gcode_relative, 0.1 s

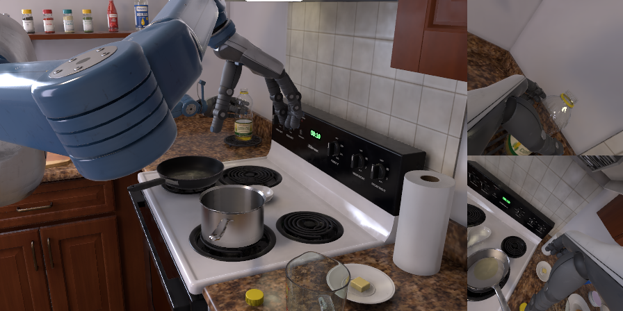R 607 -286 375, 0 0 -100, 100 0 0, 136, tips 21 -16 175, 30 148 177, 6 149 178, -18 150 173, -40 147 146. L 987 676 164, 88 -42 -24, -43 -90 0, 120, tips 21 4 177, 30 -137 178, 6 -137 178, -18 -137 173, -39 -133 152. Camera 240 -1121 615, 34 88 -33, 93 -36 0

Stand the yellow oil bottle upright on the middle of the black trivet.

T1 G91 G1 X0.0 Y-0.1 Z0.0
T2 G91 G1 X-14.6 Y7.1 Z4.2 A0.0 B0.0 C0.0 S119.9
